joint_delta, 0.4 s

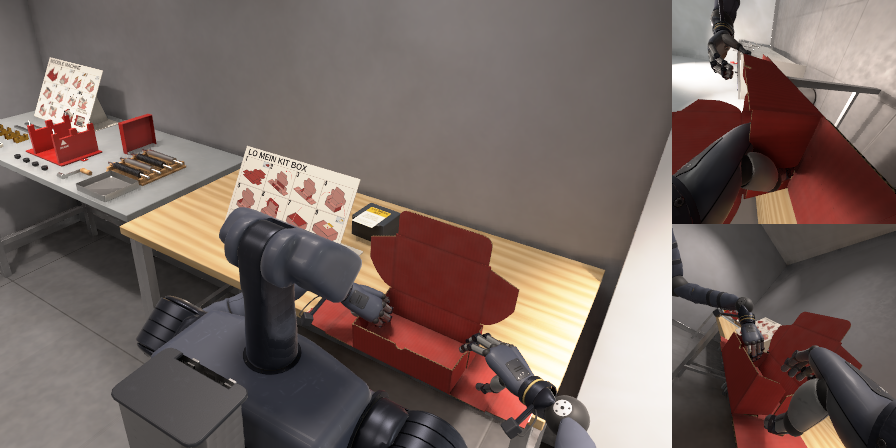R joints 7 53 -9 114 118 -41 -61, 482 -180 885, 35 63 -70, 33 62 72, 67, tips 15 6 125, 21 88 126, 4 87 125, -12 88 122, -28 90 109. L joints 37 35 -37 108 60 -61 -64, 573 96 820, 65 -5 -76, 7 100 0, 0, tips 15 -41 124, 21 -54 125, 4 -54 125, -13 -53 121, -28 -51 110. Torso joints 580. Base. Camera -378 -363 1696, 74 46 -50, 54 -84 2

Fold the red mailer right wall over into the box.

R226426711584531591398499t500500500i500500500m500501500r500500500l500501500 L488501498493493517486500t502480492i499510496m500504498r500502499l500501499
